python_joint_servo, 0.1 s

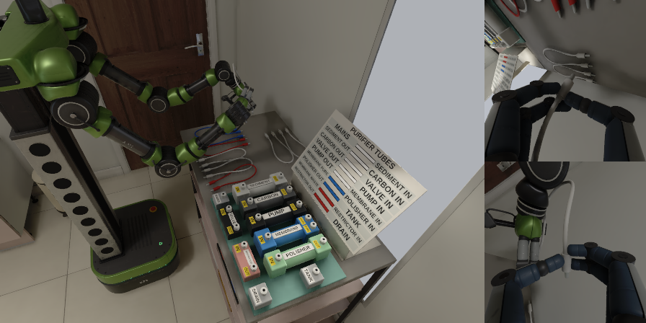R joints 6 30 98 58 -98 -22, 716 -79 1121, 62 78 11, 27 -34 90, 4, tips 0 -10 125, 12 11 130, -12 12 131. L joints -16 41 78 -6 -82 -83, 775 -42 994, 38 -69 -61, 49 71 -50, 0, tips 0 7 127, 12 -14 131, -12 2 126. Torso joints 549. Base. Camera 277 -1088 1757, 28 66 -70, 93 -38 1
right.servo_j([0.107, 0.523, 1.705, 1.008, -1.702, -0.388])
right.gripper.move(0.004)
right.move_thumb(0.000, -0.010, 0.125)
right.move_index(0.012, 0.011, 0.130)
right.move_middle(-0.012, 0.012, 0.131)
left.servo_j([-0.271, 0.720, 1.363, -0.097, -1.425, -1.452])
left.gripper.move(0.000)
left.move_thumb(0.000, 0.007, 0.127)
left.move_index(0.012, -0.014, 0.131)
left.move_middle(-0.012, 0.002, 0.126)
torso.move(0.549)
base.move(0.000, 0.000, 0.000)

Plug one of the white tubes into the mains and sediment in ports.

right.servo_j([0.141, 0.363, 1.786, 1.206, -1.669, -0.118])
right.gripper.move(0.000)
right.move_thumb(0.000, 0.009, 0.110)
right.move_index(0.012, -0.008, 0.117)
right.move_middle(-0.012, -0.008, 0.118)
left.servo_j([-0.235, 0.781, 1.349, 0.052, -1.499, -1.698])
left.move_thumb(0.000, -0.013, 0.109)
left.move_index(0.012, 0.009, 0.117)
left.move_middle(-0.012, 0.011, 0.118)
